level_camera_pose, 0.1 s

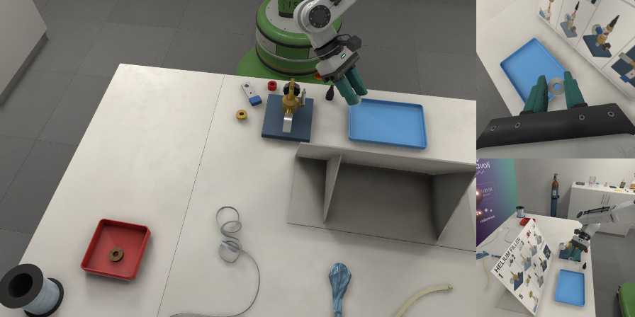R 273 709 657, 54 69 -48, -66 0 -75, 30. Base. Camera 829, -3 83 56, 100 3 0
R568677414554569452434500425030 B500500500

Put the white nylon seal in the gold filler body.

R558670416554569452434500425000
